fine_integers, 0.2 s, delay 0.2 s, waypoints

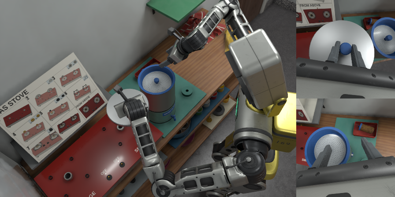R 439 -213 358, 64 -9 -76, -15 -99 0, 77. L 542 53 356, 44 -50 -75, -76 -65 0, 29. Base. Camera 226 563 1276, 21 -50 -84, -96 -26 -9
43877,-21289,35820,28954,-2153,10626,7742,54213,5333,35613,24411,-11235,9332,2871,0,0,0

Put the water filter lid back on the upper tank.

41127,-30314,37820,29043,-2338,10261,10431,50237,-2985,35613,24385,-11229,9383,1872,-52,5,8
